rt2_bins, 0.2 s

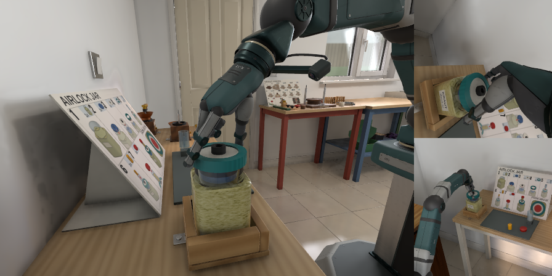R 765 161 159, 16 -23 -96, 84 55 1, 72, tips 15 -12 123, 15 105 124, 6 44 73. Camera 827 453 267, -15 -95 -28, -99 17 -4

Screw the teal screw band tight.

0 128 128 125 105 113 157 64 128 128 128 128 128 128 128 128 128
